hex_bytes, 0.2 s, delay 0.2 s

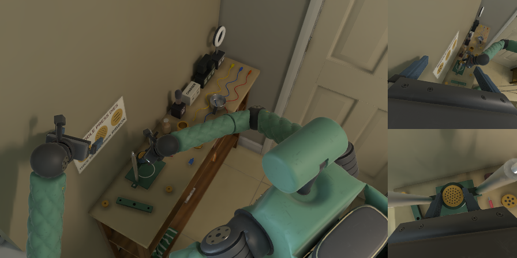R -169 1338 866, -52 81 29, 48 0 88, 48. L -311 906 651, 10 60 79, 97 11 -21, 110. Camera 1467, 3 80 60, 100 -3 0

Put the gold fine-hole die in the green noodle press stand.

8027FC7FF800800800793800800800800800800000
